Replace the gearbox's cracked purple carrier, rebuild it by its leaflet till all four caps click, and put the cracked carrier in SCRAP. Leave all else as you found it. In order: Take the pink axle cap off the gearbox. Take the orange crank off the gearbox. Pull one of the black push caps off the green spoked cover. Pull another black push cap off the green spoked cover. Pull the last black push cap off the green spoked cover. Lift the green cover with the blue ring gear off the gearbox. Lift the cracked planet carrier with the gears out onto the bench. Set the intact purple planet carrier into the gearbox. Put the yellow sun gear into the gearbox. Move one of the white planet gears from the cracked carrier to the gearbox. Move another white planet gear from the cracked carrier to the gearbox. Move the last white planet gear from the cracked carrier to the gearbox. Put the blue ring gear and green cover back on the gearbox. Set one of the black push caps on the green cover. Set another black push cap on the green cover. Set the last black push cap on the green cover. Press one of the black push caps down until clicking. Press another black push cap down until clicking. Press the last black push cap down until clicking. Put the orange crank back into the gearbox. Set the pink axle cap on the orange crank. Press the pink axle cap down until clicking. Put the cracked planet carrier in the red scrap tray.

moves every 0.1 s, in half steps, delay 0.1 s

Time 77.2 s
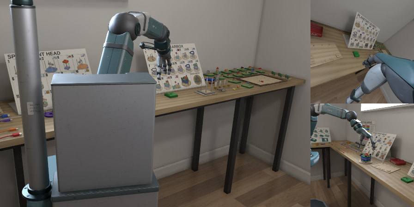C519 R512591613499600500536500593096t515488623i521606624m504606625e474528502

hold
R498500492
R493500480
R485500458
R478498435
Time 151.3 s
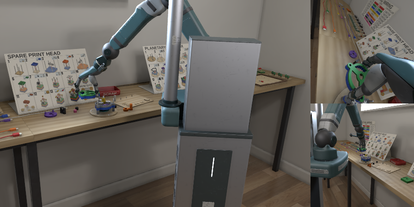C519 R419615592501600500403501525079t516499625i524593625m507593625e513504572

R423542436500484500500
R425548437500486500500
R426550439500488503500
R428550440500488503500
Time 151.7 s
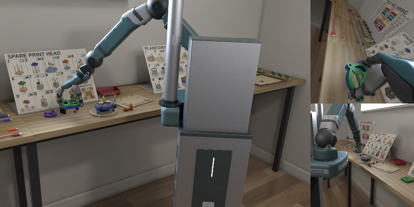C519 R403625579501600500401501514079t516499625i524593625m507593625e499515569

R436550446500490503500
R450552457499492502500
R470548474
R487538487
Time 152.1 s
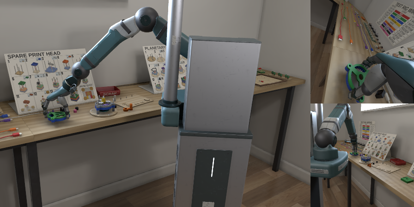C519 R392635570501600500400501508079t516499625i524592625m506593625e490527566

R497522498
R500508500
hold
hold
Rt500504501i500498501m500498500
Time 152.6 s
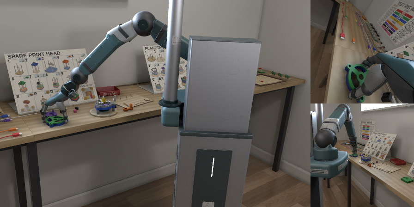C519 R392638570500600500400500508079t516498625i524592626m506593625e489529566

Rt500501500i500501500m500500501
Rt500498500i500502500m500502500
Rt500496500i500504500m500504500
Rt500492499i500508500m500510500
R500502500i500508500m500511500
Rt500497500m500510500
Rm500506499
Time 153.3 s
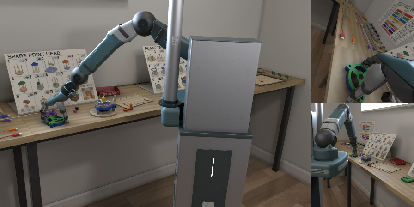C519 R392638570500600500400500508096t516491624i524602625m506602626e489529566

R500496500m500504499
R500488500m500502499
R500480500m500498500
R501476498m500496501
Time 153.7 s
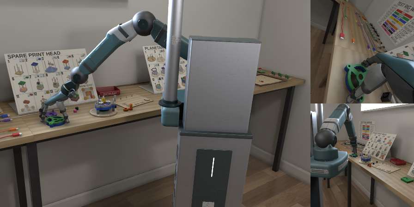C519 R392637570500600500400500508096t516491624i524602625m506607625e489528566

R501482498
R500490500
Rm500499500
hold
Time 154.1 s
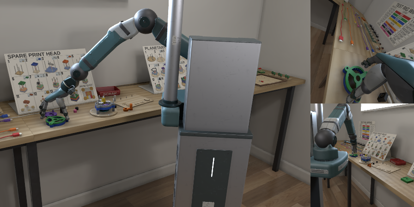C519 R392634570500600500400500508096t516491624i524602625m506603626e490526566

hold
R503488500t500513500i499490500m500489500
R508476503m500488500
R523466516500502500500t499512500i500491499m500488500
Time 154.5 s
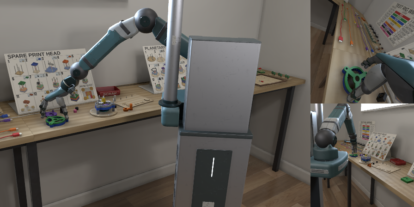C519 R393631570500600500400500509079t516501625i524594626m506594625e491525566

R540460530500504500500t499503500i500498499m500495500
R559456542500508500500t500503500i500496500m500496500
R571454549500510500500t500505500i500499500m500499500
R574454554500512500500t500509500i500497501m500498500
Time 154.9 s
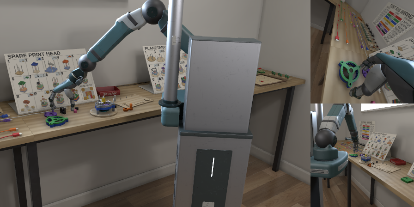C519 R404622578499600500401499514068t515506624i524590625m506588625e501514568

R578456557501512498500t500501500i500499500
R581464559500514497500t500498500i500498500
R582474560498516499500
R584486562500516500500
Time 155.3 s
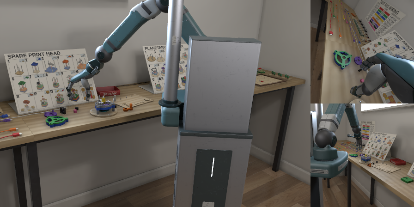C519 R421615590499600500403500524065t515507625i524588626m506587626e514504571

R585494563501516498500
R581500559500516497500
R570500553501514498500
R550504540501510498500
